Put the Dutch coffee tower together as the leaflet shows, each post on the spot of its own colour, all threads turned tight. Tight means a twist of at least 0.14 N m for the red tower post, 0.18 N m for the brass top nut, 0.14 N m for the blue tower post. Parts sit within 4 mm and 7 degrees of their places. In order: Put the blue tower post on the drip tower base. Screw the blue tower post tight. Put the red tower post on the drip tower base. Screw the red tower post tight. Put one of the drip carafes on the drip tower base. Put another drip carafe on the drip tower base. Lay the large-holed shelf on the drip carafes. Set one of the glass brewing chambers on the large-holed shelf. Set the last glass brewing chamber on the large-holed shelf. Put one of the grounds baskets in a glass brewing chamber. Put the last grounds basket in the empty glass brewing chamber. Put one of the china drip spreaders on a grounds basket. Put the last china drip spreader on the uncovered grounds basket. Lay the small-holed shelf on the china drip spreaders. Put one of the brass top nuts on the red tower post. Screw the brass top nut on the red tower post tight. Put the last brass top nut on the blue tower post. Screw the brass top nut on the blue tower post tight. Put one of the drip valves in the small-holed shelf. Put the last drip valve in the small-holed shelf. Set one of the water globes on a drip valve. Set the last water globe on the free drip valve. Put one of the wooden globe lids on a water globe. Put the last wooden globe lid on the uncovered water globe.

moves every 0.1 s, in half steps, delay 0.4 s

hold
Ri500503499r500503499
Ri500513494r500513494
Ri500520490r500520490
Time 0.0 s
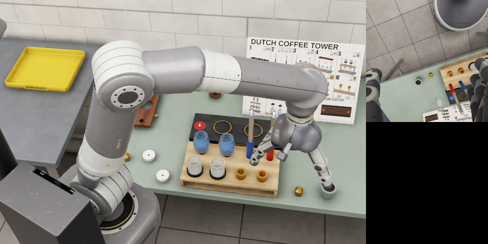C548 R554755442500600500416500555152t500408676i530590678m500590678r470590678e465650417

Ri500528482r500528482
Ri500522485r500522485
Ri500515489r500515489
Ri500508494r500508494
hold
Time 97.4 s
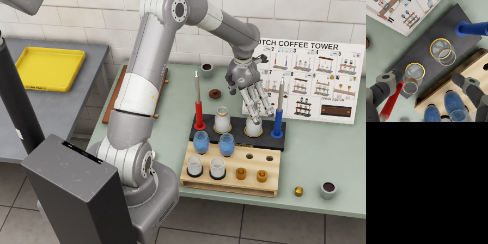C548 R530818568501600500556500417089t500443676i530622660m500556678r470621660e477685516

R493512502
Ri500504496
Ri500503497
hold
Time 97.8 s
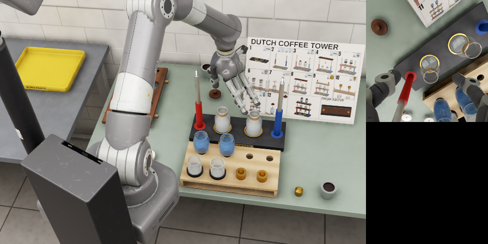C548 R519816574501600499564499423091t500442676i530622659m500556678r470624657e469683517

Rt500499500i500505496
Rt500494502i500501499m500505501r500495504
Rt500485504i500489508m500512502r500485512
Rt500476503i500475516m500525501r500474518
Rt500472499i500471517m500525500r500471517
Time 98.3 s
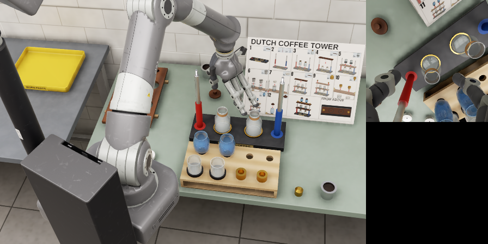C548 R518817574501600499564499423091t500442676i530621661m500556678r470625657e469684517

Rt500481498i500478511
Rm500512498r500488505
Rt500492498
Rt500496499
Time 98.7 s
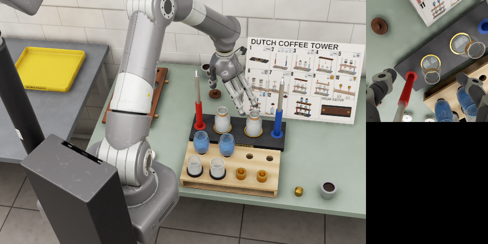C548 R518817574501600499564499423115t500429679i530612667m500568680r470613667e469684517

R499498502500498500500t500502499i500494501m500496500r500494501
R494492508500496500500t500512500i500487501m500488500r500487501
R482488516499494502500i500487500r500487500
R456498534499486502500t500509499i500489500m500490500r500489500
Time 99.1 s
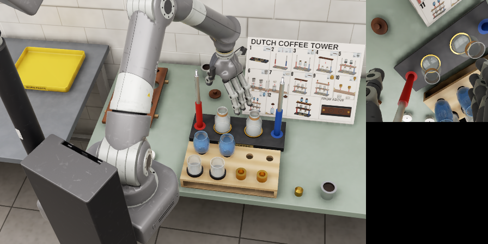C548 R518817574501600499564499423152t500410677i530591677m500589678r470591677e469684517

R432514553499476502500t500507499i500490499m500490499r500490499
R414524566497470500500t500506500i500489500m500489500r500489500e475530526
R403530570497466500500t500506500i500488500m500489500r500489500e470536530
R397532565500468500500t500507499i500488500m500488500r500488500
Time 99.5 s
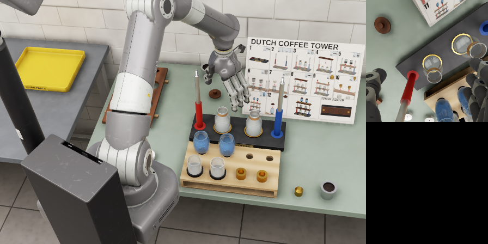C548 R517816576500600499566499425138t500417677i530579679m500579679r470579679e469683517

R390534560500472500500t500508499i500490500m500489500r500489500
R387536554501472498500t500509499i500495500m500496500r500495500
R387538552503474500500t500509500i500496500m500496500r500496500
R387536552503476500500t500510500i500498500
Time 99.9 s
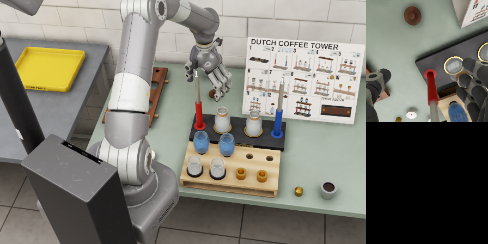C548 R499820589500600497581498441119t500424677i530567678m500567678r470567678e463690523

R390536551503476500500t500500501i500498500
R391538550503476500500t500503500i500496500m500496500r500496500
R398536545503476500500t500504500i500499500m500499500r500499500
R422536534503482500500i500498500m500498500r500498500
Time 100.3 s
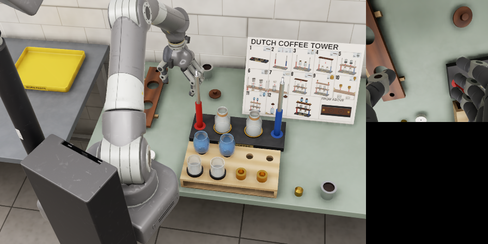C548 R474828602501600497591498460102t500433676i530558678m500559678r470558678e452698529

R451536522503490500500i500502500m500501500r500502500
R480538509
R496536502502498501500
R503522500m500501500
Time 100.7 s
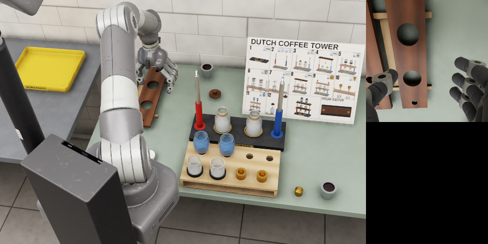C548 R450837613502600498597498477094t500437676i530555678m500555678r470555678e441710534

hold
hold
R500498500
R500502500t500504500i500496500m500496500r500496500
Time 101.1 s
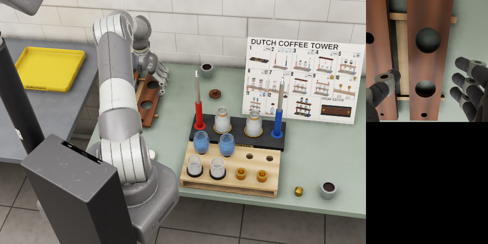C548 R443845616503600499598497482091t500441676i530556678m500556678r470556678e438718536

R500518500t500505500i500495500m500495500r500495500
R498536499i500495500
R498544499t500504500i500495500m500495500r500495500
R500542500t500504500i500495500m500495500r500495500
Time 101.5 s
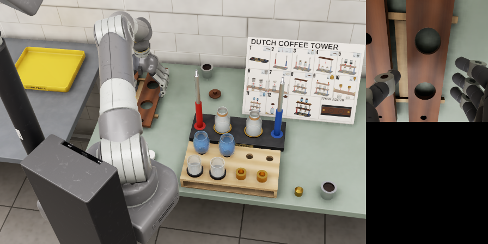C548 R444846616502600500598498482091t500441676i530557678m500556678r470557678e438719536

R500524500t500504500i500495500m500495500r500495500
R500508500t500505500i500495500m500500499r500495500
Rt500500499i500495500m500501500r500495500
Rt500504500i500498500m500498500r500498500
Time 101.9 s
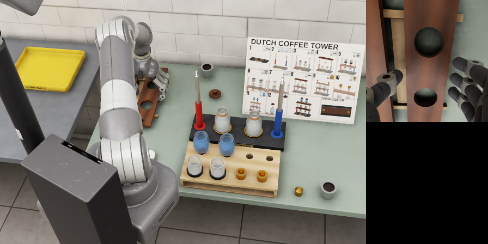C548 R443852616502600499598498482082t500445676i530552678m500551678r470552678e438724537

Rt500513499i500494500m500492500r500494500
Rt500523497i500490499m500487499r500490499
Rt500526496i500488499m500488499r500488499
Rt500526495i500487498m500487498r500487498
R501498498i500486498m500486498r500486498
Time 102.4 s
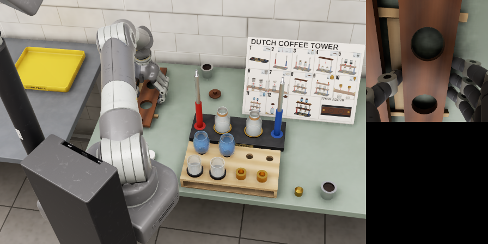C548 R443855616502600500598498482079t500447676i530547678m500549678r470547678e438726538

R501482498
R502460501
R509440502500492500500
R522428502500482500500
R548422508500460500500
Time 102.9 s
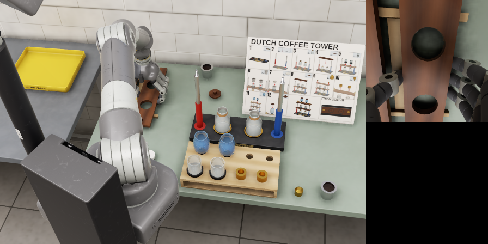C548 R443855616502600500598498482074t500449676i530547678m500547678r470547678e438726538

R572418513500440500500
R589416514498430499500
R591416513498428499500
R590416504499430502500
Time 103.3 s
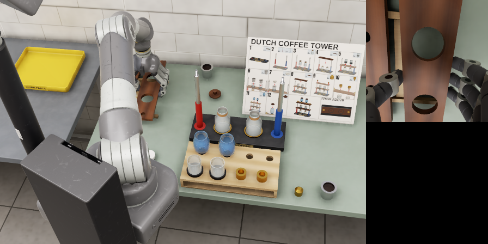C548 R446844616502600500599498489074t500449676i530547678m500547678r470547678e439717536

R593418491499436502500
R594422477500448500500
R590426463500456500500
R587426455499464502500
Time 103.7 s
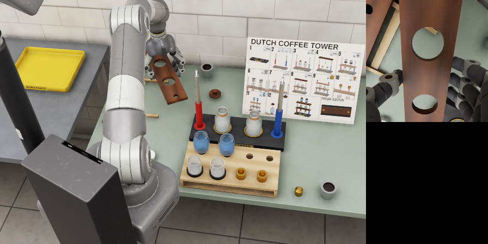C548 R463826619503600501592497539074t500449676i530547678m500547678r470547678e452707533

R586428449497470500500
R584430445498472499500
R584430443498474499500
R585430441499476502500
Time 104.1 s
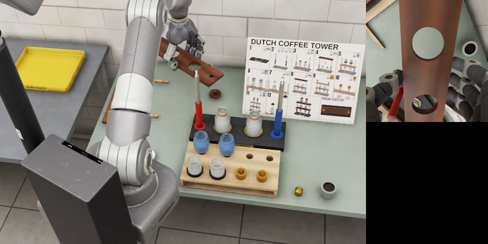C548 R484808615501600502568497573074t500449676i530547678m500547678r470547678e466695526

R587430442499474502500
R586432444497474500500
R583432444498476499500
R578438447500478500500
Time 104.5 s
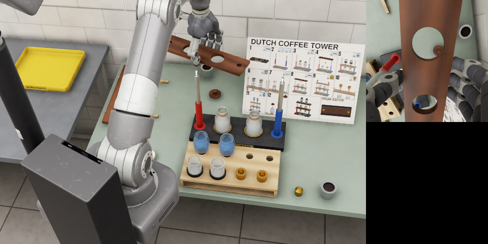C548 R503793603501600502550497587074t500449676i530547678m500547678r470547678e475683515

R568448453499480502500
R551472467497484500500
R528498482498490499500
R511518493
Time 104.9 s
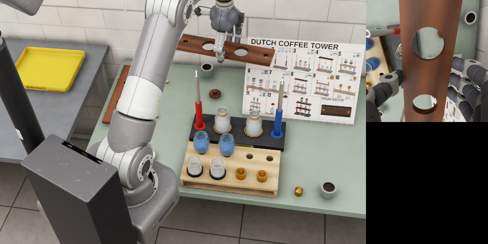C548 R521778590501600502531497595074t500449676i530547678m500547678r470547678e483675504

R504528498
R500522500
hold
hold
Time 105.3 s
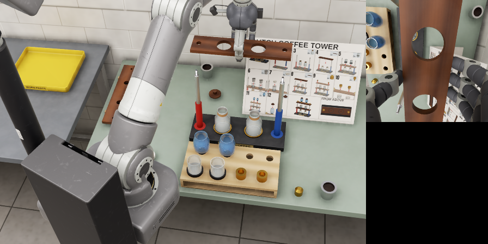C548 R533771582500600502519498598074t500449676i530547678m500547678r470547678e487672498

hold
R497498485
R494500466
R489500444
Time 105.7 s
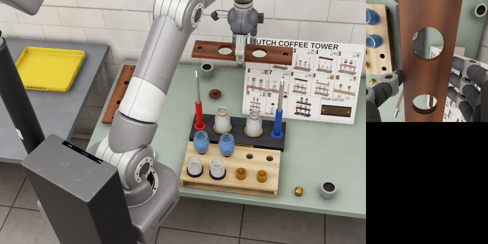C548 R533776582500600502519498598074t500449676i530547678m500547678r470547678e488674499

R487500432
R487502437
R490506450
R493514471
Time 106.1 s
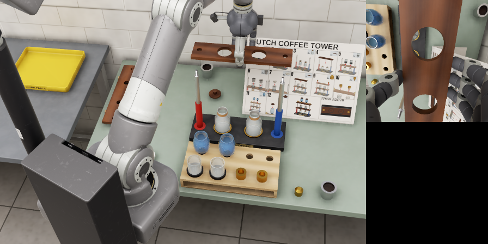C548 R533776579500600502519498598074t500449676i530547678m500547678r470547678e487671497

R497518487
R501512496
R501504498
hold
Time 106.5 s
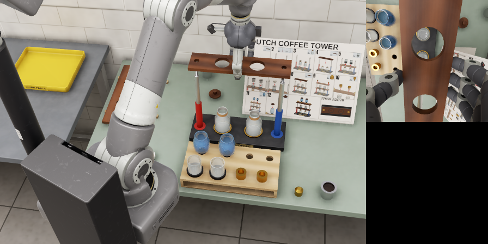C548 R530777565501600502519497598074t500449676i530547678m500547678r470547678e483664488

hold
R500516500
R500532500
R500538500
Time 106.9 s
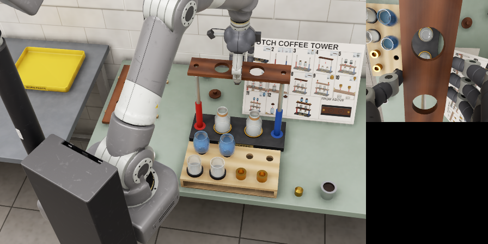C548 R530779564500600502519498598074t500449676i530547678m500547678r470547678e484664488

R500534500
R498520499
hold
hold
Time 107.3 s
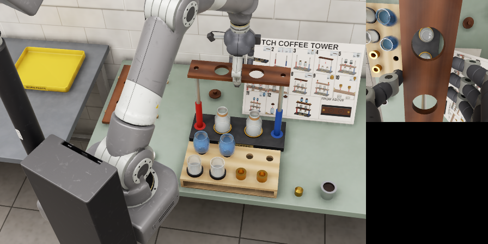C548 R529783564500600502519498598074t500449676i530547678m500547678r470547678e485665489

hold
hold
R500518500
R500540500
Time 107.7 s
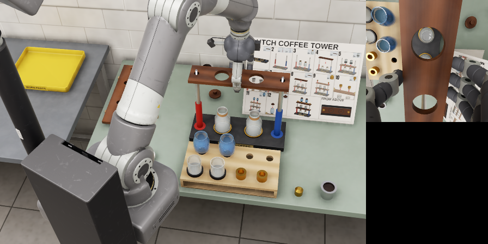C548 R529788564500600502519498598074t500449676i530547678m500547678r470547678e486666491

R500564500
R500578500
R500582500
R500580500
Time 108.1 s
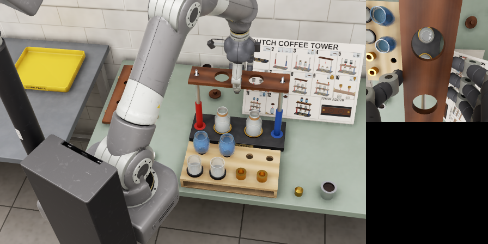C548 R529791564500600502519498598074t500449676i530547678m500547678r470547678e486667491

R500574500503500500500
R500562500
R500542500
R500526500
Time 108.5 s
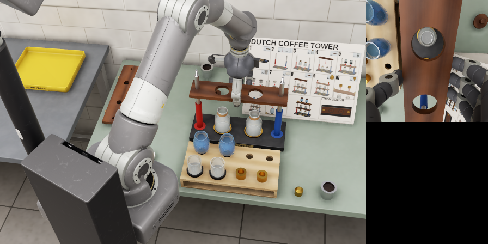C548 R529808564500600502519498598074t500449676i530547678m500547678r470547678e491673497

hold
R500502500
hold
hold
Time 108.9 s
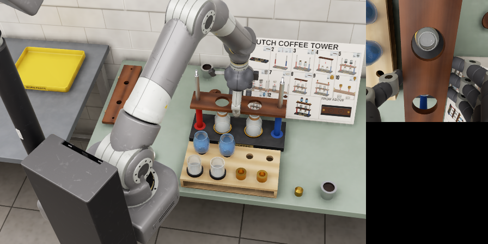C548 R529820564500600502519498598074t500449676i530547678m500547678r470547678e494680502

R500500500
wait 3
Rt500515498i500492499m500492499r500492499
Rt500503500i500499500m500499500r500499500
Rt500499500i500501500m500501500r500501500
R500498500t500498500i500503500m500503500r500503500
R500486500t500497500i500504500m500504500r500504500
R500472500t500494500i500507500m500507500r500507500
R500458497500502500500t500490500i500509500m500509500r500509500
R499452494500504500500t500493500
R496458486500514500500t500496500
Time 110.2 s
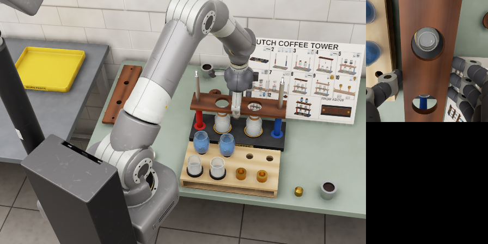C548 R529821564500600503519497598078t500447676i530548678m500548678r470548678e495681502

R492470478499526502500
R489478475499530502500
R489484475498528499500
R493498484498520499500
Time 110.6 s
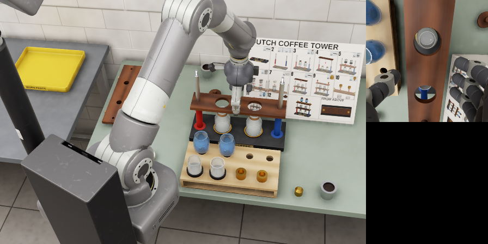C548 R529812563500600503521497598093t500440676i530557678m500557678r470557678e492676499

R496514492499510502500
hold
hold
R500500500
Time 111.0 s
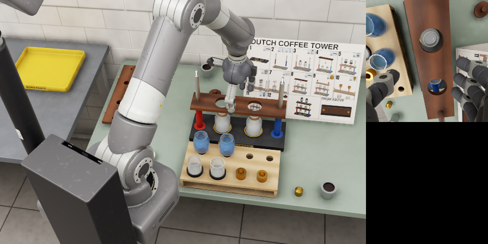C548 R527807558501600502540497591095t500439676i530558678m500558678r470558678e487671496

hold
hold
hold
Rt500499501i500504500m500502501r500504500
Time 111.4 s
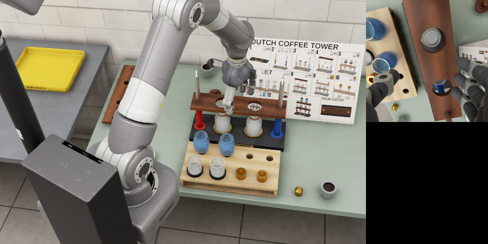C548 R527809557500600502545498589095t500439676i530558678m500558678r470558678e488671496

Rt500491503i500515500m500510502r500515500
Rt500482503i500541495m500521502r500541495
Rt500473500i500557483m500527499r500557483
Rt500476498i500549480m500523498r500549480
Rt500483497m500513498
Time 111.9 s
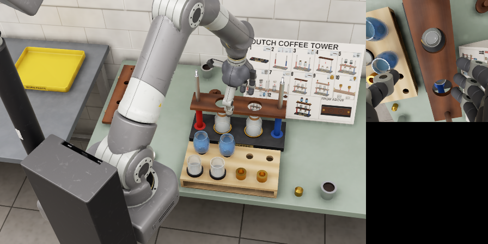C548 R527809557501600502544498590096t500439676i530559678m500559678r470559678e488671496

Rt500492498i500512490r500512490
hold
hold
R498490493500506500500t500508500i500502499m500492500r500502499
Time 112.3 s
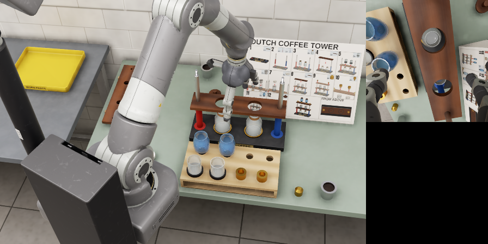C548 R527809557501600502544498590147t500415678i530612666m500585679r470612666e488671496

R494484485500518500500t500512500m500488500
R487492466500540500500t500512500m500489500
R479504447500562500500t500509499m500490499
R472512430499580502500t500508499m500489499
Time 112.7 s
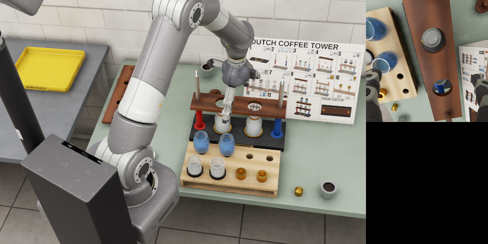C548 R527809557501600502544498590152t500407676i530624657m500591678r470624657e488671496

R468514419499594502500t500507500m500489500
R468518413499600502500t500507500m500488500
R466520412499600502500t500507500m500487500
R466520412499600502500t500507500m500488500
